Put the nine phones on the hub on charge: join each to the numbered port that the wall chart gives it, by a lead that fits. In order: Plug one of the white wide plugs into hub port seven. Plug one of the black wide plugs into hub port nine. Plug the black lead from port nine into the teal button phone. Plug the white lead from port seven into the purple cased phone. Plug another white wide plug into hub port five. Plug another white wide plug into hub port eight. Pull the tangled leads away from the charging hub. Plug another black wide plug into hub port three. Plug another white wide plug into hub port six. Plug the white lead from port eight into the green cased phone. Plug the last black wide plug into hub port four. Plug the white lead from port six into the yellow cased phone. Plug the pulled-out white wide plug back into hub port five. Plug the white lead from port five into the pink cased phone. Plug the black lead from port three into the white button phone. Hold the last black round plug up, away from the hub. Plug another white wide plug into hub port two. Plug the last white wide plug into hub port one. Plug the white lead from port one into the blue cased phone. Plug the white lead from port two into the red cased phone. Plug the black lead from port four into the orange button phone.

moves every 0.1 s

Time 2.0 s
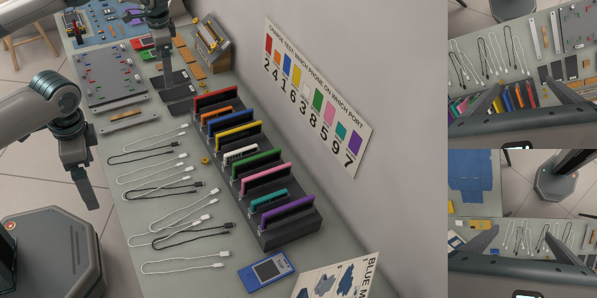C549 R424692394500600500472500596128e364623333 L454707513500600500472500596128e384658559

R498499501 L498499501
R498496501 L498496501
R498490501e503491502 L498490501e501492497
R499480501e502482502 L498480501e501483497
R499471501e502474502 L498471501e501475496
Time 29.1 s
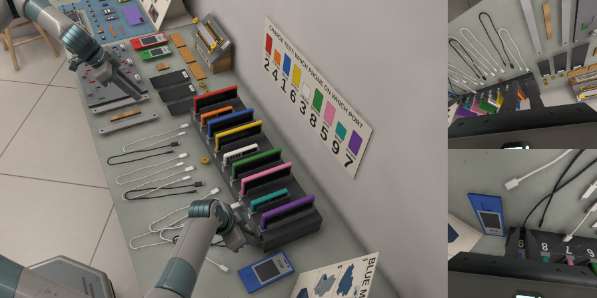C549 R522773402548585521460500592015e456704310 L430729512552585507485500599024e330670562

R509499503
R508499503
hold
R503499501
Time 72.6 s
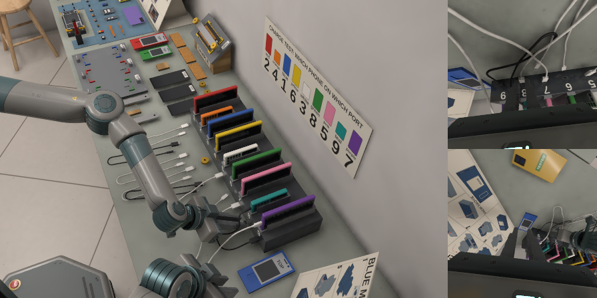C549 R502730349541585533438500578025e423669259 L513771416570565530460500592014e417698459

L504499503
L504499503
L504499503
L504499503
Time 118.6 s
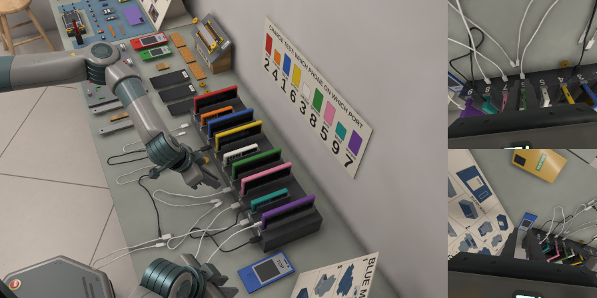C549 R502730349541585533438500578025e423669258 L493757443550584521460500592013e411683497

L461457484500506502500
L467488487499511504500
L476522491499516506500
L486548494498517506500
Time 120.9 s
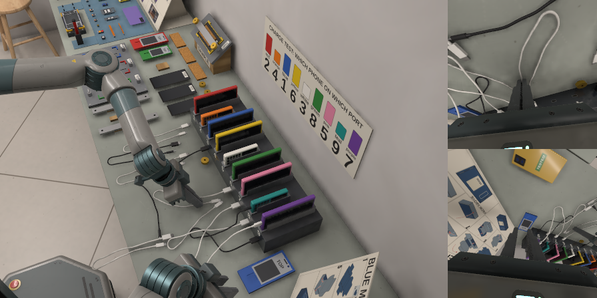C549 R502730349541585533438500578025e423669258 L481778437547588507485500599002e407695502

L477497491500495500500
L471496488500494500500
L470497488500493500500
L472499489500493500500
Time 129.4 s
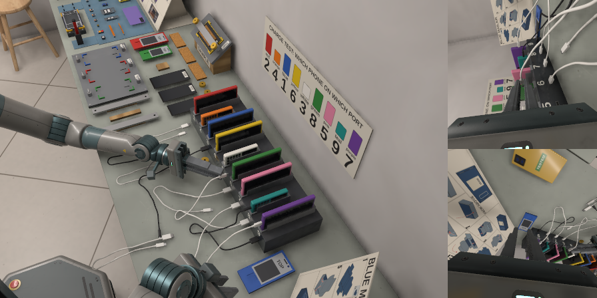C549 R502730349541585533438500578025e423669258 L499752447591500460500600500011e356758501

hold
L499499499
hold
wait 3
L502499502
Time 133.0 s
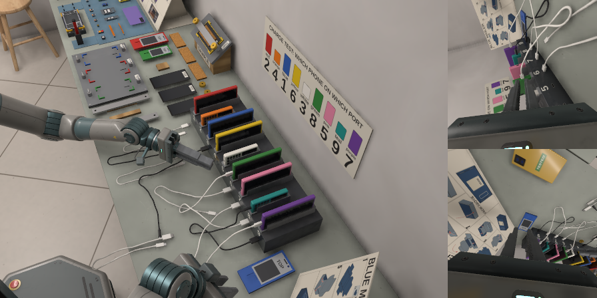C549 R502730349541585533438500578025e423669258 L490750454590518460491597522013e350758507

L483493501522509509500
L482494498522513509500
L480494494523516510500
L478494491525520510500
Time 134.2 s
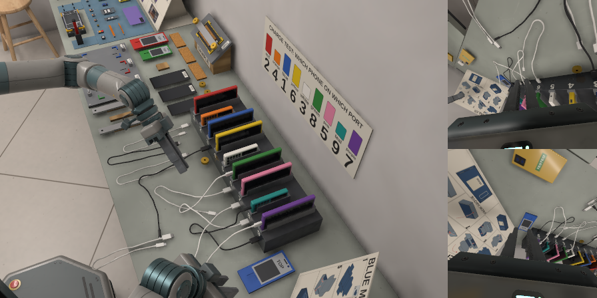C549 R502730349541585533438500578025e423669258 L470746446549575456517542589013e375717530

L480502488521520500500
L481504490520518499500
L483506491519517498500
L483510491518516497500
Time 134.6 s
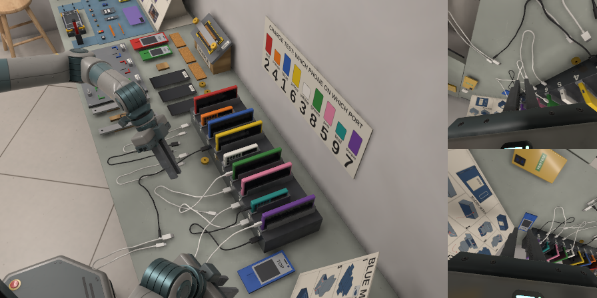C549 R502730349541585533438500578025e423669258 L464748442541584465537520591013e382710528

L484519491517516497500
L485530491515514496500
L488541494511510497500
L492548497
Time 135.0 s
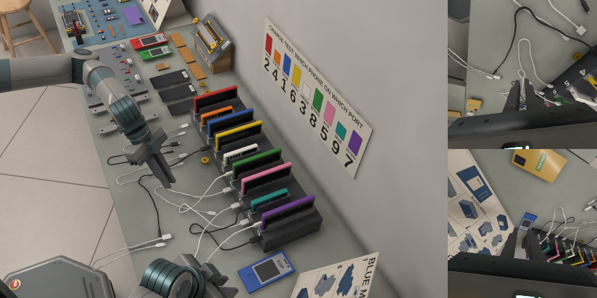C549 R502730349541585533438500578025e423669258 L459756439540588474552502585013e384711525

L496548499
L498544500
L499537500
L499530500
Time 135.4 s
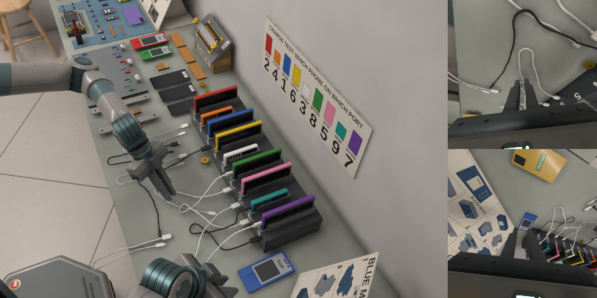C549 R502730349541585533438500578025e423669258 L459772439539588475554500584013e382718524

L498522500
L499515501
hold
L498504501500500500487
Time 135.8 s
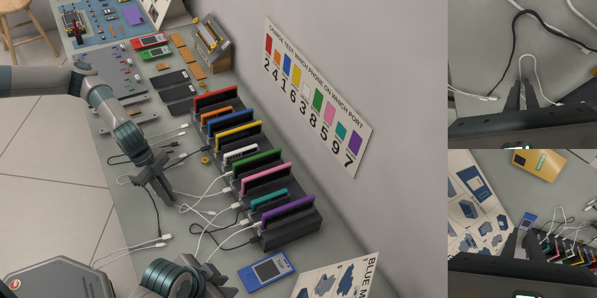C549 R502730349541585533438500578025e423669258 L459778438539588475554500584013e380721523

hold
hold
hold
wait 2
L495498505501501500500
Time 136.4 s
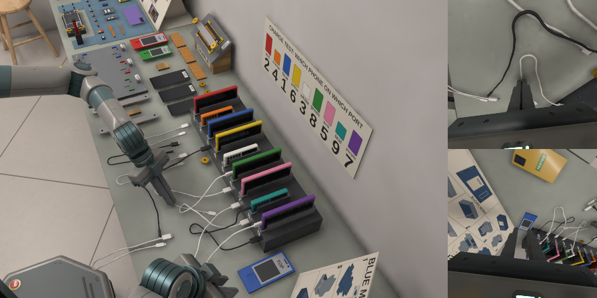C549 R502730349541585533438500578025e423669258 L458778439539588475554500584001e380721523

L490496510501501501500e494499507
L484493518501502502500
L480490524502503503500
L479489529502503504500
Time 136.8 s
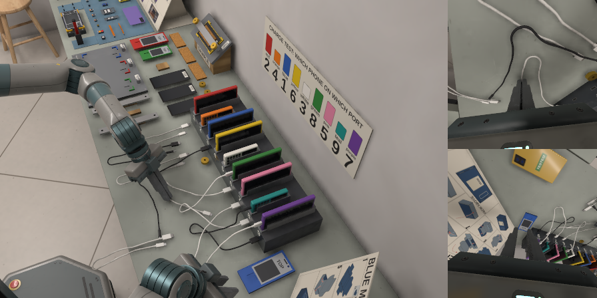C549 R502730349541585533438500578025e423669258 L455777443538589475555500583001e377720527

L479489531503504505500
L480491533503504506500
L480491534504505506500
L481495536504505506500
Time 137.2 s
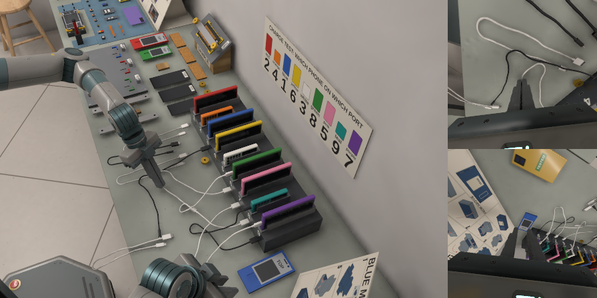C549 R502730349541585533438500578025e423669258 L448774454531592477559500581001e372714534

L483497535504505505500
L486503531504504505500
L489508526503503504500
L493511517502502503500
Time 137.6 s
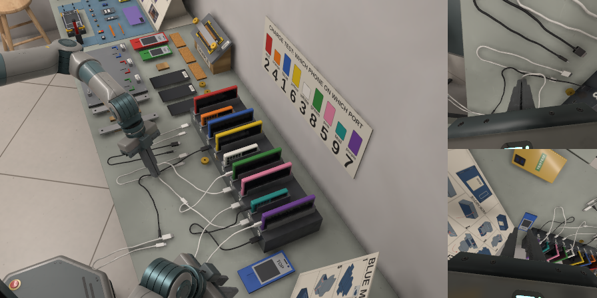C549 R502730349541585533438500578025e423669258 L444774464525595480563500578001e368710539

L496511510
hold
L498504502500500500514
L499501501
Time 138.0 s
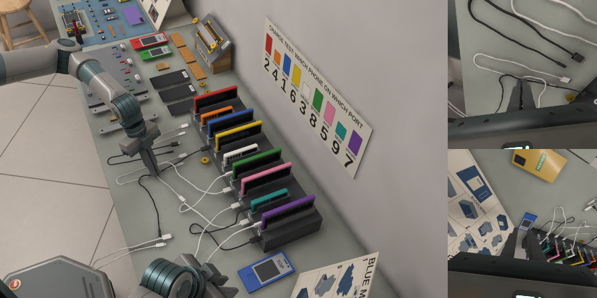C549 R502730349541585533438500578025e423669258 L443777467523595480564500577015e367710540

hold
hold
L499498500
L500491499
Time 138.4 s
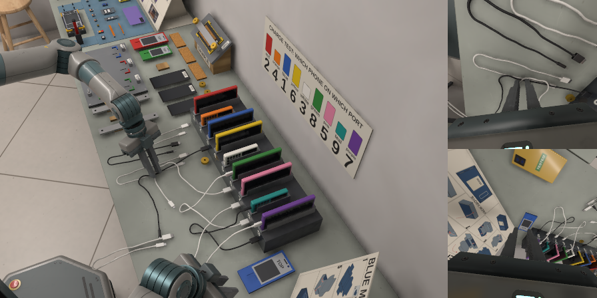C549 R502730349541585533438500578025e423669258 L443777467523595480564500577015e367710540

L503483496500500500506
L510477489501500500500
L518474482501499501500
L527476473
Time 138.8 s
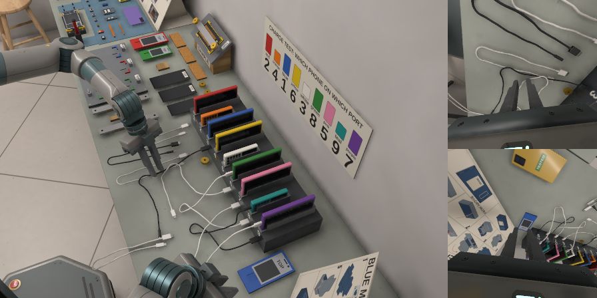C549 R502730349541585533438500578025e423669258 L446771464523595481563500577021e371708538

L535479467501498501500
L537484463501498501500
L538487463502498501500
L534491466501498501500
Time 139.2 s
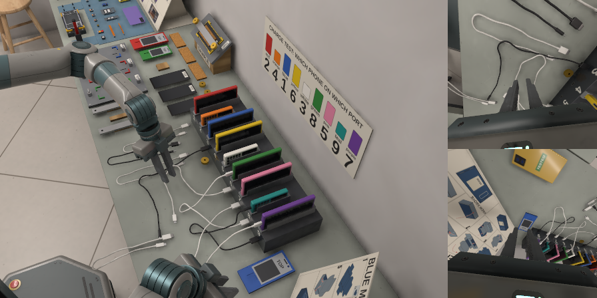C549 R502730349541585533438500578025e423669258 L458766452522596482562500579021e386705527

L531494469501498501500
L526496474
L522497478501499500500e522500471
L517497483501499500500
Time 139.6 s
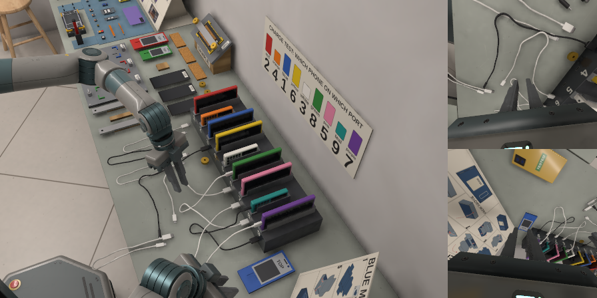C549 R502730349541585533438500578025e423669258 L468764443521597484560500580021e396703516

L512498487
L507498492
hold
hold
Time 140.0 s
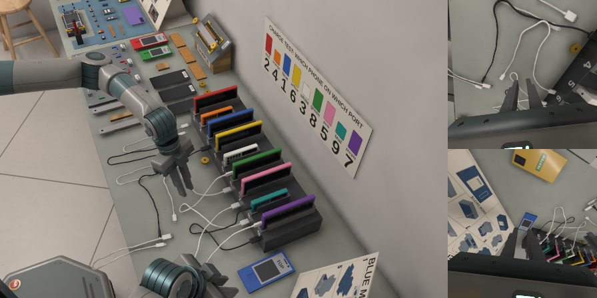C549 R502730349541585533438500578025e423669258 L471764439520597485560500580021e399703512

hold
L499499501
hold
hold
L499500502
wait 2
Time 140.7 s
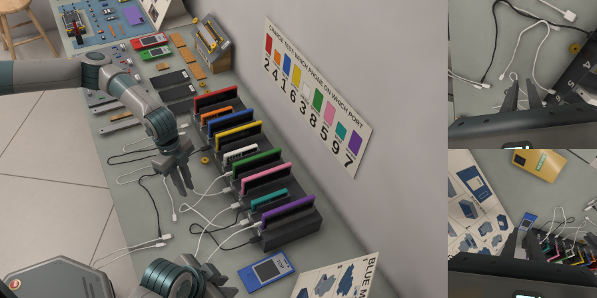C549 R502730349541585533438500578025e423669258 L471764440521597485560500580021e399703512

hold
hold
L497497510500496501504
L495496520501491501500
L493494533501486502500
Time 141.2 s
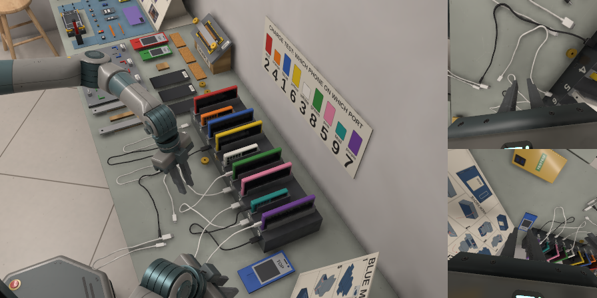C549 R502730349541585533438500578025e423669258 L471764443521597486555500583025e398703513

L491494541501483503500
L490494548501480503500
L489494552502478504500
L489494555502476504500
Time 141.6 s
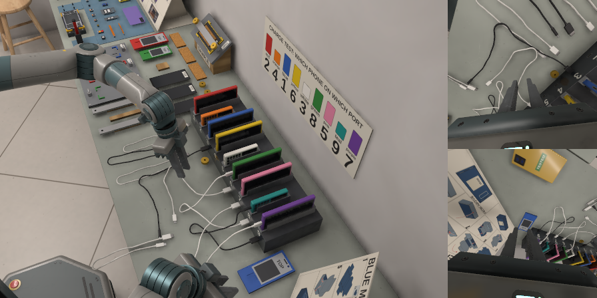C549 R502730349541585533438500578025e423669258 L468762459520598492535500594025e393701521

L488494558502475504500e482497522
L487495560501475505500
L487496560501475505500
L488497558500475505500
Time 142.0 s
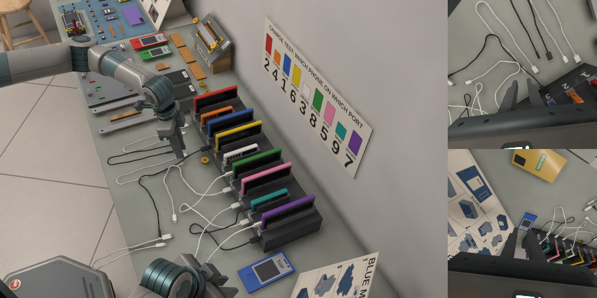C549 R502730349541585533438500578025e423669258 L465761478516599499506500600025e386700529

L488499556500476504500
L489501552500477504500
L490503548500479504500
L491506541500482503500
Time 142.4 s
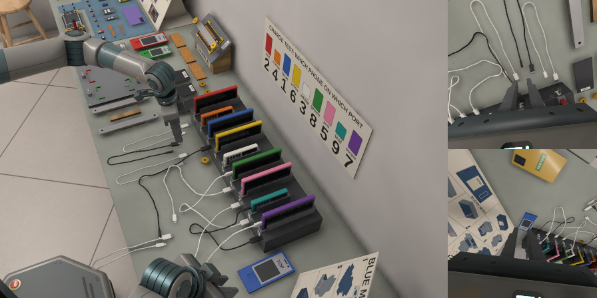C549 R502730349541585533438500578025e423669258 L461761495511599502480500598025e380699535

L492509535500485503500
L494511524500490502500
L496512516500494501500
L497509508
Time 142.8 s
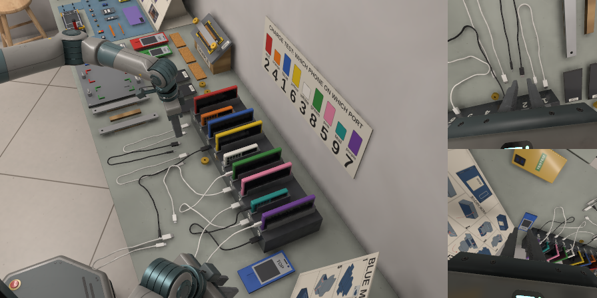C549 R502730349541585533438500578025e423669258 L460765503508600502469500595025e377699537

hold
hold
L499499501
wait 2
L497503500502500493500
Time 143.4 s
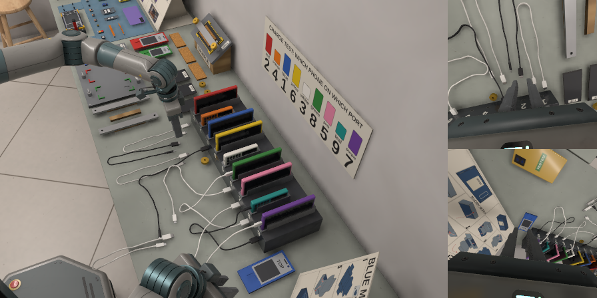C549 R502730349541585533438500578025e423669258 L460766504508600503469500595025e376700537

L495506499505501486500
L492510497507502480500
L492510497507502477500
L492513496506502477500
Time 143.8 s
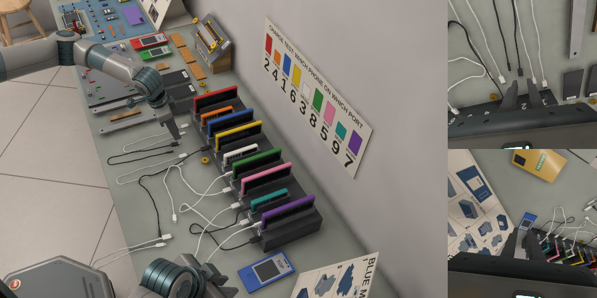C549 R502730349541585533438500578025e423669258 L458769503527596509470499595025e368704542

L493516496506502478500
L493519496505502481500
L494519497504502484500
L496517498
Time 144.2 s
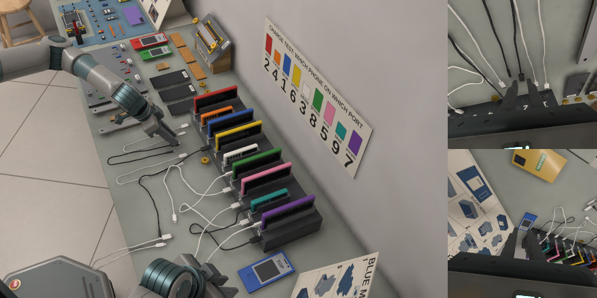C549 R502730349541585533438500578025e423669258 L456775502548587514472500596025e357711545

L497514499501501494500
hold
hold
hold
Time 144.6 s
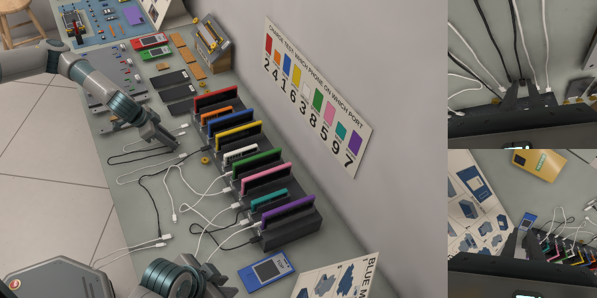C549 R502730349541585533438500578025e423669258 L456778502552584514473500596025e354714545

hold
L499501501500500500475
hold
hold
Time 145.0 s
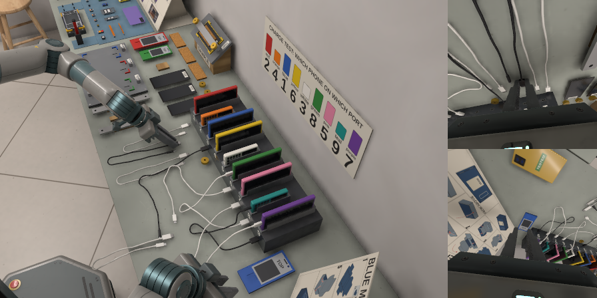C549 R502730349541585533438500578025e423669258 L456778502552584515473500596015e354714545

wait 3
L499494499
L499486499
L501475498500499500500
L502466496
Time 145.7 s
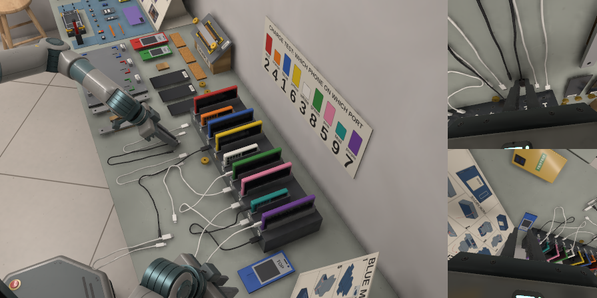C549 R502730349541585533438500578025e423669258 L456775502552584515473500596015e355712545

L505459489500498500500e517488497
L509456482500497500500
L515460473500496501500
L520468464500496501500
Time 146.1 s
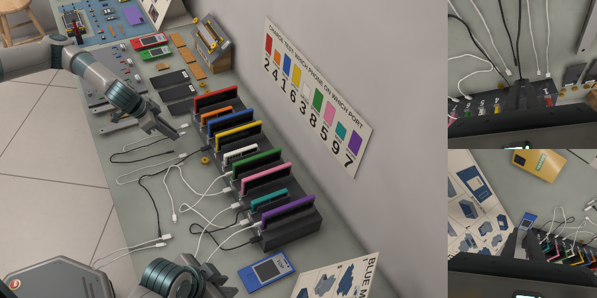C549 R502730349541585533438500578025e423669258 L459762497552584516470500595015e362708544

L523479457500495501500
L526489454500495500500
L527499453500495500500
L527507455500495499500
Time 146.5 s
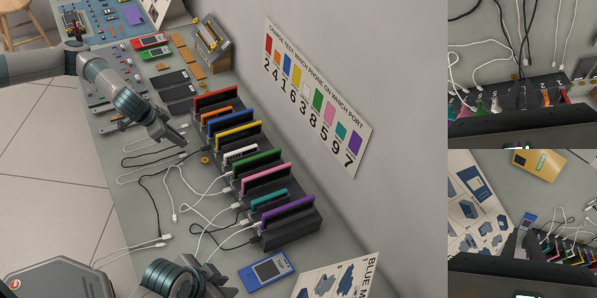C549 R502730349541585533438500578025e423669258 L468757482550585519464500593015e378708533

L525519463500496499500
L522529473500497499500
L520534488e511520476
L519532499
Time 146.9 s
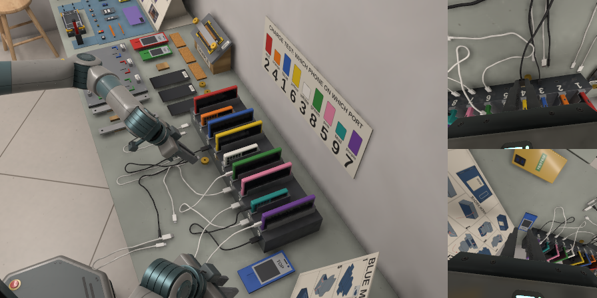C549 R502730349541585533438500578025e423669258 L476765472549584521460500592015e387713522

L519526506
L519517509
L516509508
L513503506
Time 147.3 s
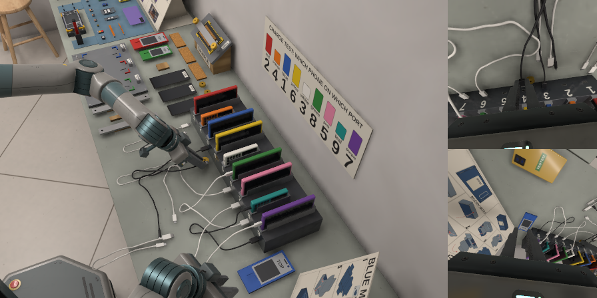C549 R502730349541585533438500578025e423669258 L482772474549584521460500592015e388716519

L508500504
hold
hold
hold
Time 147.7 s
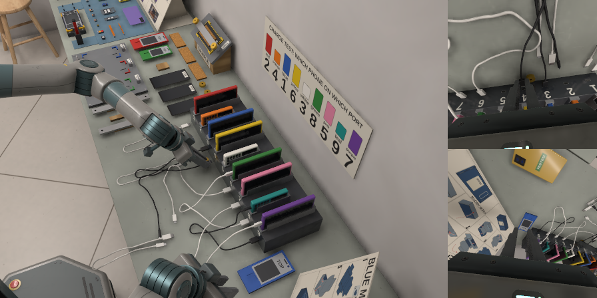C549 R502730349541585533438500578025e423669258 L485773475550584521461500592015e388715518

hold
hold
hold
hold
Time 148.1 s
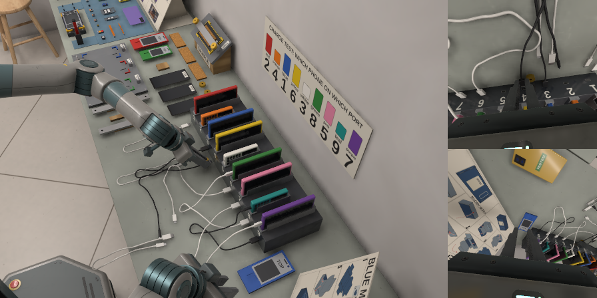C549 R502730349541585533438500578025e423669258 L485773475550584521461500592015e388715518

hold
L501499501
L504499502500499500500
L505499503
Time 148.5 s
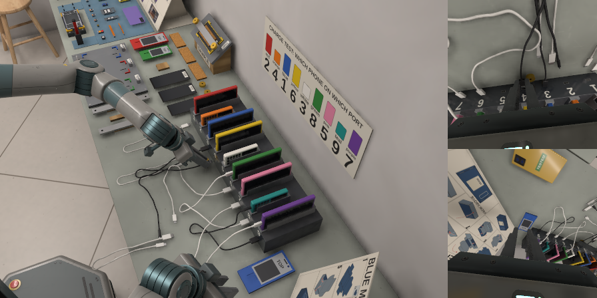C549 R502730349541585533438500578025e423669258 L485773475549584521460500592015e389715518

L505499503
L504499503
L504499503
L504499503
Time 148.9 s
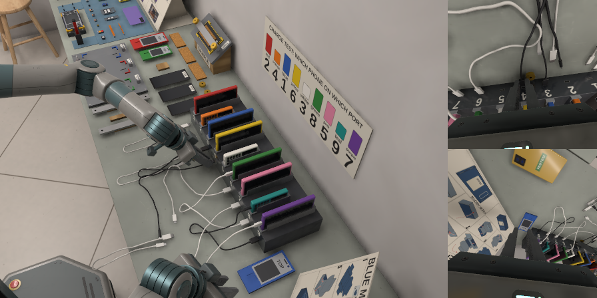C549 R502730349541585533438500578025e423669258 L487773476549584521460500592015e389715517

L504499503
L506499504
L507499504
L509499505
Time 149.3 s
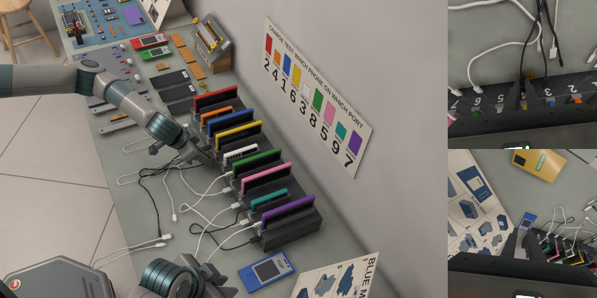C549 R502730349541585533438500578025e423669258 L488773476549585521460500592015e390714517

L511499505
L510499505
hold
L503499502
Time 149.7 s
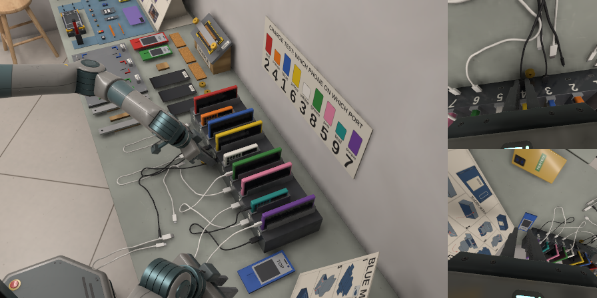C549 R502730349541585533438500578025e423669259 L490773477548585521460500592015e391713516

L500499501
L499499500
L498499500
hold
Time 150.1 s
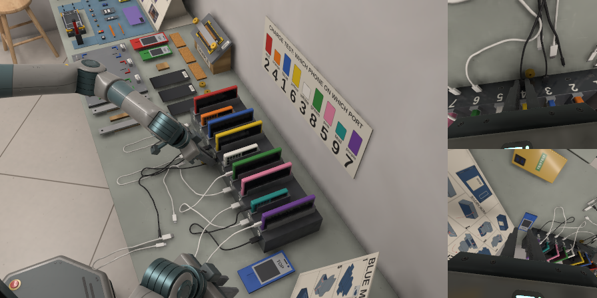C549 R502730349541585533438500578025e423669259 L490773477549585522460500592015e391714516

hold
hold
L501499501
L503499502
L506499503
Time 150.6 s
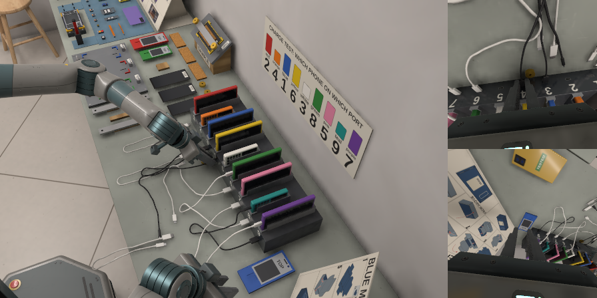C549 R502730349541585533438500578025e423669258 L490773477549585521460500592015e391714516

L507499504
L507499504
L507499504
hold
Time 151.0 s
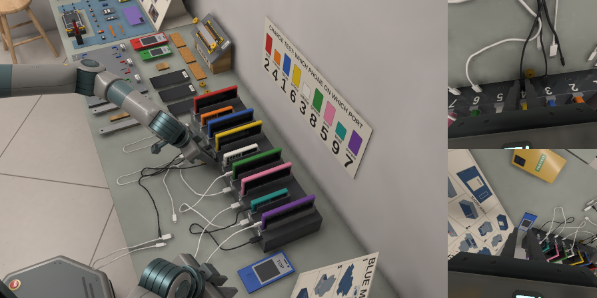C549 R502730349541585533438500578025e423669259 L490773477547585521460500592015e391713516

hold
L502499502
L499499500
L497499500
L496499499
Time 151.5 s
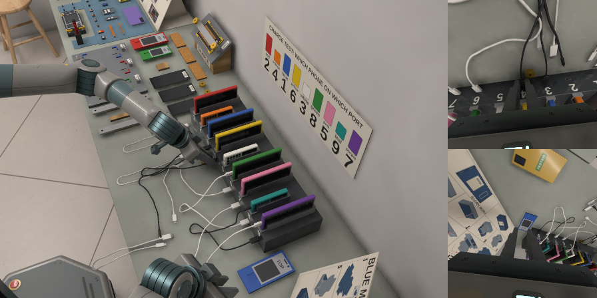C549 R503730349541585533438500578025e423669259 L490773477549585522460500592015e391713516

hold
hold
L497499499
hold
hold
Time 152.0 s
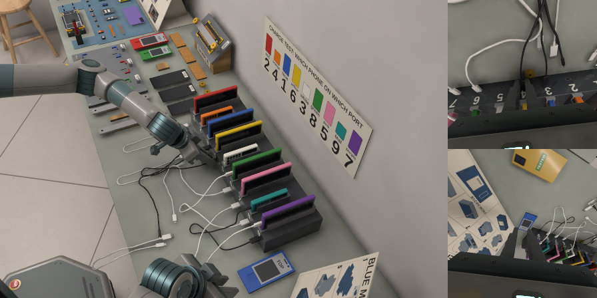C549 R502730349541585533438500578025e423669258 L490773477550584522460500592015e390714517

R494500509499506500496 L498499499
R489502517499512500500 L498499500500500501511
R485503526499518501500
R483504531499522501500 L498498500
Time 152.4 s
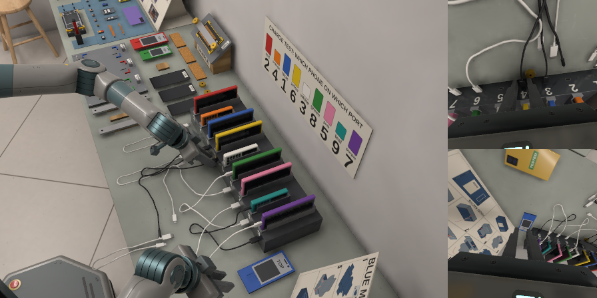C549 R500731353544585528447500585021e427669261 L489773477549584522460500592026e390714517

R482505534499525502500 L495491499
R481506535499526502500 L490483496e499497503
R479507537499528502500e547495551 L484473494e498494506
R477508540500530502500e550495561 L479465492e498491508
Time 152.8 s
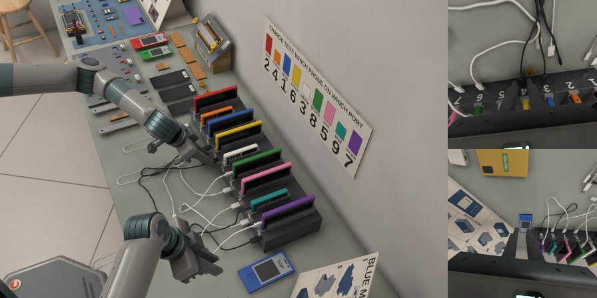C549 R494733364548587513473500596021e440668273 L487768476549584522460500592026e390713518

R475509544500533502500 L474457490
R473510548500536503500 L470451489
R471512552500538503500 L466448492500501500500
R470513554500540503500 L462449499500502500500
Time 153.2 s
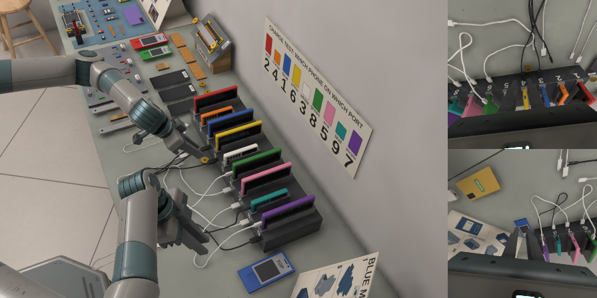C549 R486737379546588494513500599021e457667299 L478754472549584521460500592026e390707522

R468515555501541503500 L458456514500503500500
R468516555501541503500e524499598 L455465528500504501500e469485537
R469517553502540503500e515488592 L454473539500505501500
R471517551502538502500e508486585 L454479545500506501500
